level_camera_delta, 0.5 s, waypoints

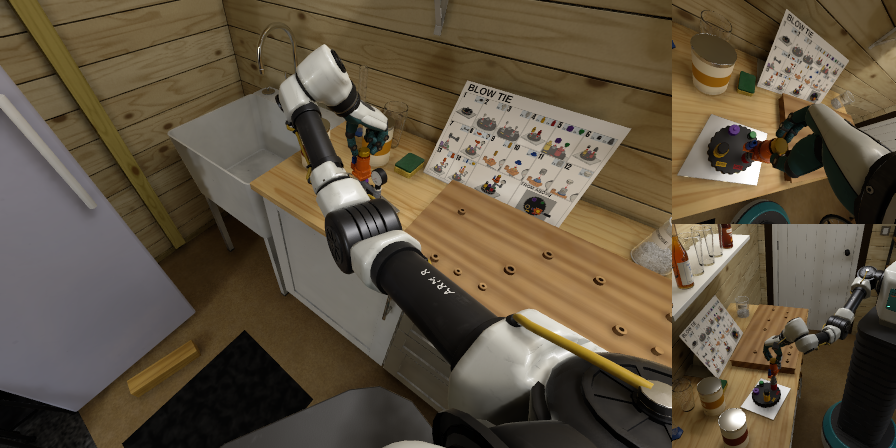R 67 413 608, 0 100 0, 93 0 37, 26, tips 17 25 125, 25 67 126, 6 67 125, -10 43 56, -22 42 51. Base. Head -21 48. Camera 1548, 0 75 66, 100 0 0

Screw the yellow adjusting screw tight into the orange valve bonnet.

R500500500501390500507t498497500i499504500m500504500r500498508l500498506 B500500500
